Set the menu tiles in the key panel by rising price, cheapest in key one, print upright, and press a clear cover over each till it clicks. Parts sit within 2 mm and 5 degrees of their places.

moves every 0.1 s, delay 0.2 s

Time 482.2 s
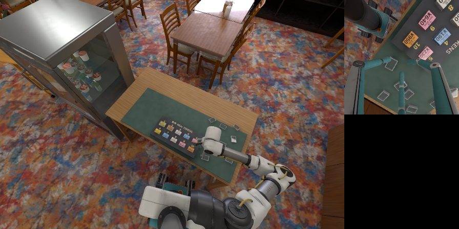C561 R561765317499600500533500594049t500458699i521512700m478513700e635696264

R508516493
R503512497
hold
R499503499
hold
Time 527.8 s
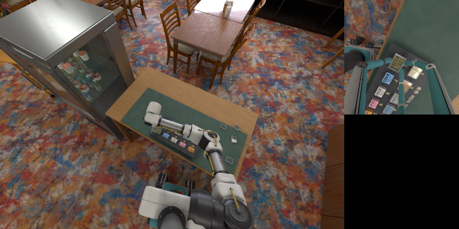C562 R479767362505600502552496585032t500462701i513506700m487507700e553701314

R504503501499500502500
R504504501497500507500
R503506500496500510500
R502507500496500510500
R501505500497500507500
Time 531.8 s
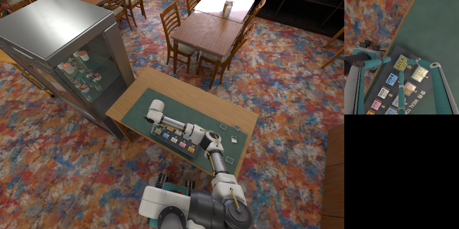C562 R477767357494599491550511586049t500457700i521512699m479512699e557703313

R499515498t500501500
R499516498i501501502m501501502
Ri500502502m501501501
Ri498502502
Ri497502502
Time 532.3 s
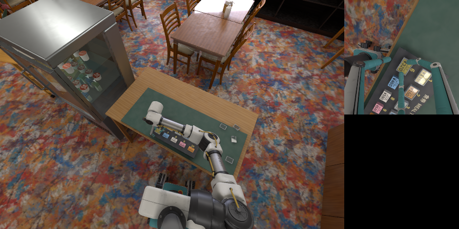C561 R475769358494599491550510586048t500457700i521511698m478511698e555704314

Ri496503502
Ri495503502
R500509497
R500500497
R501492497
R502485498i503501501
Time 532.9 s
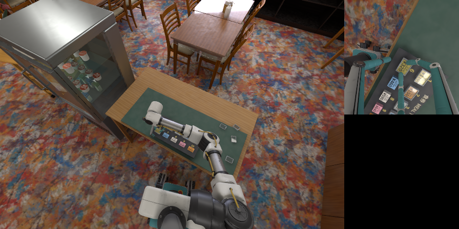C561 R475769358494599492550510586048t500457700i519511698m476511698e555704314

R512481501i506500500
R527482503i505499500e526493503
R547487506i501500500e542495499
R565492507501501499500i498500500e555497495
R577494509
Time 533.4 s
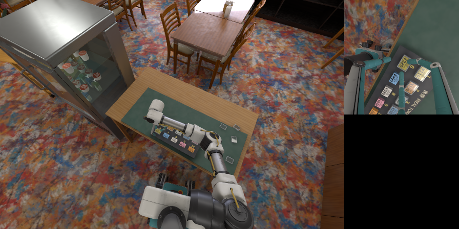C562 R479764357494599490550511586049t500457700i523512700m479512699e559703313

R582497509502502499500
R584498509501502499500
R583499509501502498500
R583499509502502498500
R583499509502502498500e554491478
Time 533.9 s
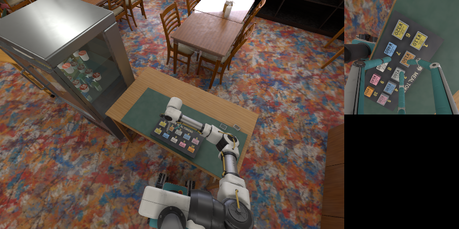C562 R508762361495600492552509585048t500457700i521512700m479512699e583702309

R583499510502502498500e552489476
R584498510502502498500e549487476
R584498510502503498500e545488474
R584498509502503498500e541488474
R583499509502503498500e538488474
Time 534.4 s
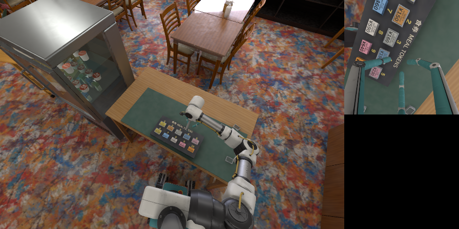C562 R545762366497600495554506584048t500457700i521512700m479512699e608698298

R583499509502502498500e534487475
R583499510502502498500e531487476
R584498510502502498500
R580501508502502498500
R572504508
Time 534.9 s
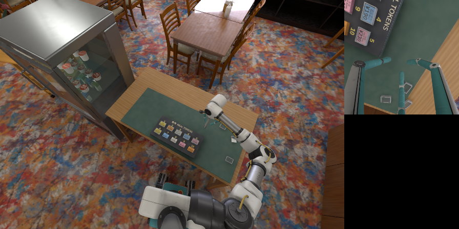C562 R579762370498600498557503582048t500457700i521512700m479512699e621693288

R560509506502501499500
R548515505
R535518503501501499500
R522519502
R511516501
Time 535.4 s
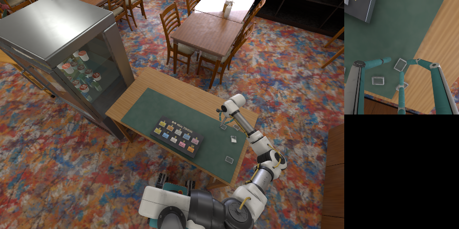C562 R605765373499600500559501581048t500457700i521512700m479512699e625692283

R503512500
R500506500
R499503499
hold
hold
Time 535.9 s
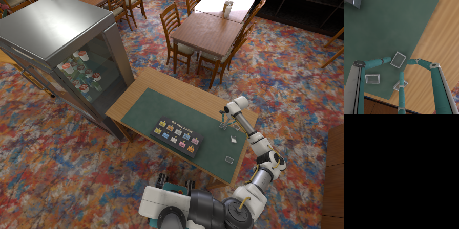C562 R609771374500600500559500581048t500457700i521512700m479512699e625693283

hold
hold
R498504500
R498510500
R497514500
R498515500
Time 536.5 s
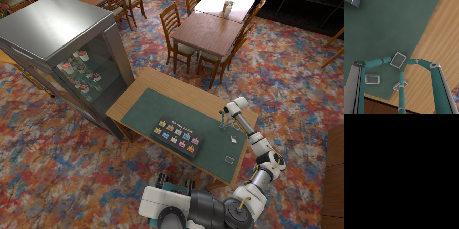C562 R609772374500600500559500580048t500457700i521512700m479512699e624694283

R498511499
R499507499e499500501
R499503499
hold
hold
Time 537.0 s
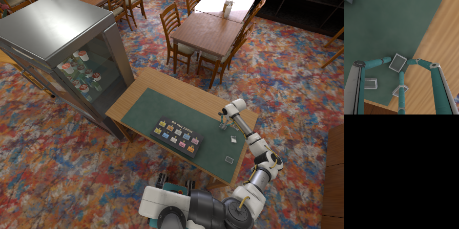C562 R609777374500600500559500581048t500457700i521512700m479512699e623696283

hold
hold
Rt500510500i494496500m505497501
hold
Rt500510500i493496500m506496501
Rt500511499i493495500m507495500
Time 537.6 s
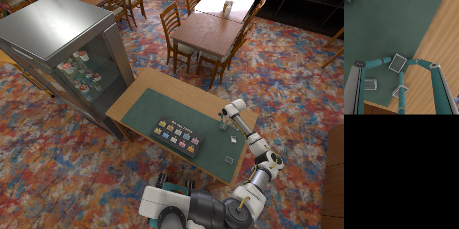C562 R609778374500600500559500580044t500460700i520511700m480512699e624695283

Rt500513498i493495499m508494499
R499499500t500513497i491492497
Rt500513497i491490496
Rt500513497i491489496
Ri492487496
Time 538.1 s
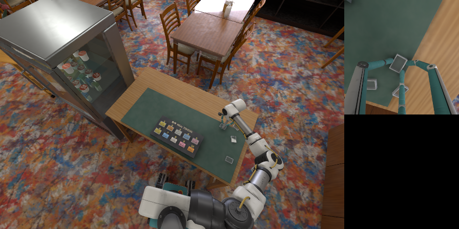C562 R609778374500600500559500580035t500466700i515511701m484511702e624695284

hold
hold
R499491499
R498482499
R497468499
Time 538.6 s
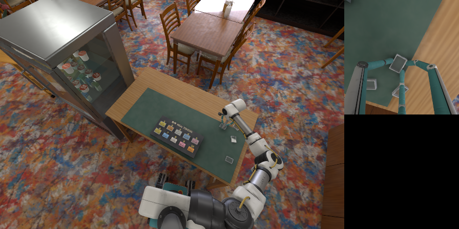C562 R609778374500600500559500580035t500466700i515510701m484511702e623695284

R494460498
R492463497
R490472497
R492484497
hold
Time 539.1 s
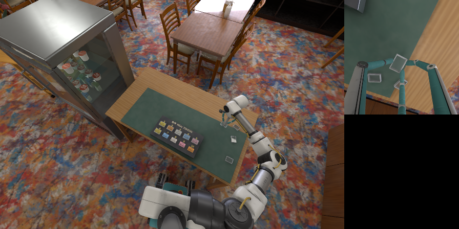C562 R607765374500600501559500581035t500466700i515510701m485511702e626691283

hold
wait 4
R498498500
hold
hold
hold
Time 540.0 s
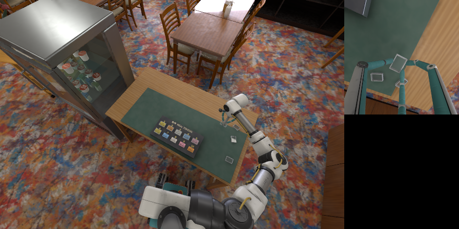C562 R606764374500600500559500581035t500466700i515510701m485511702e626691283

hold
R494495498
R487493497
R472493494
R457495492
R440497488500499500500e491507507
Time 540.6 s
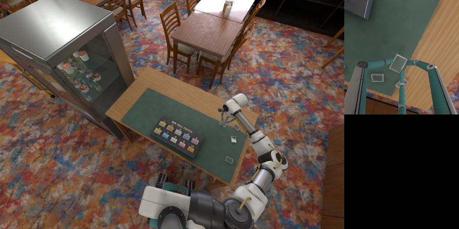C562 R603762373500600500559500580035t500466700i515510701m485511702e625691284

R428498486e487509510
R421499484500498500500e483511514
R417499484499498501500e478513517
R416499484499498501500
R416499484499498501500
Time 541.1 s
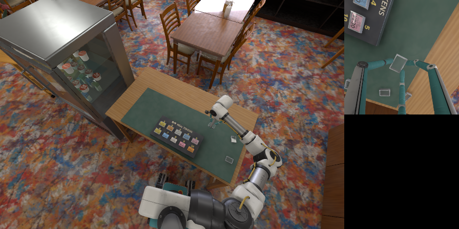C562 R579762369500600500558500581035t500466700i515510701m485511702e622694287

R416498483
R416498483499498501500
R416499483e460512524
R416499484
R417499484500498501500
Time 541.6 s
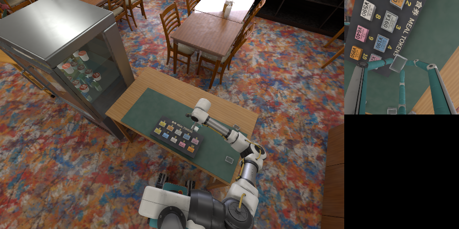C562 R542762362499600499556501583035t500466700i515510701m485511702e606701297

R417499484e451507523
R422499484500498501500e456496525
R429500485e459492524
R439501487
R448503489
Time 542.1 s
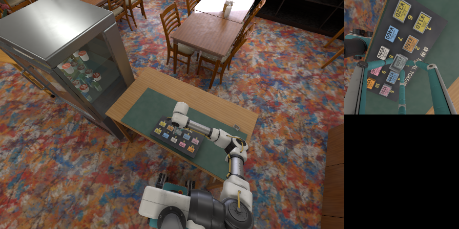C562 R511762356499600498554502584035t500466700i515510701m485511702e588702307

R459505491
R469507493
R480508496
R489508497
R495506499
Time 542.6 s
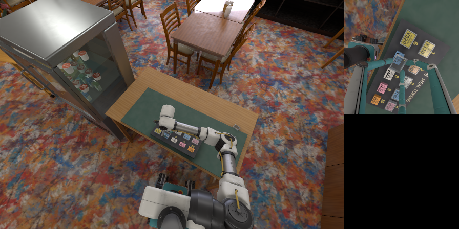C562 R495764352498600498554502584035t500466700i515510701m485511702e577703311

R498503499
hold
hold
hold
hold
hold
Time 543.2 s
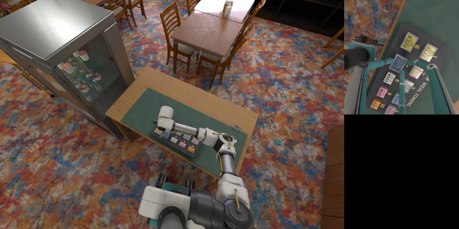C562 R494766352498600499554502584035t500466700i515510701m485511702e576704310

hold
R500500499
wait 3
R496501498502499495500
R493502497504498491500
R492503497505498489500
R494504497505499490500
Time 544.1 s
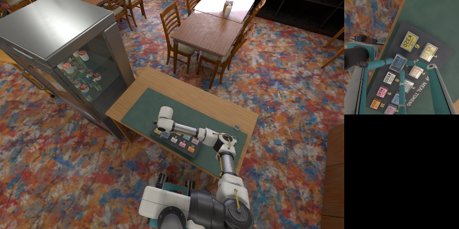C562 R494766352500600499553500585035t500466700i515510701m485511702e575704310

R498504499
R502503500
R504502501499500502500
R504503501497500507500
R503506500496500510500
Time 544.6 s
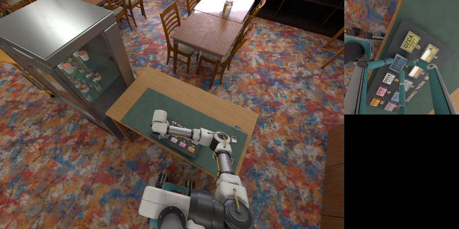C562 R494768352510599504552491585035t500466700i515510701m485511702e571703312

R502507500495500510500
R500505500497500507500
R499503500498500504500
hold
R499500499
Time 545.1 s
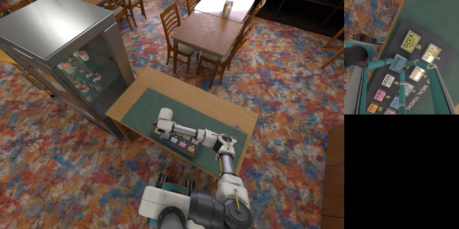C562 R494770352499600499552502585035t500466700i515510701m485511701e576706309

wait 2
Rt500490500i507504500m493504500
hold
Rt500489501
Rt500496500m498501500
Rt500501499i499499499m501499499
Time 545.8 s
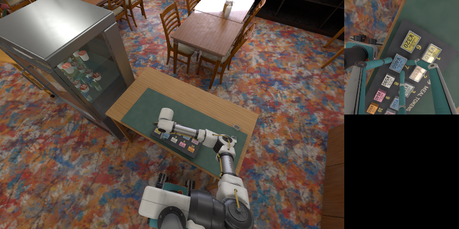C562 R494771352498600499552502585049t500457700i521513701m479514701e576706309

Rt500503499m501498499
hold
Rm500499499
hold
Rm499499499
hold
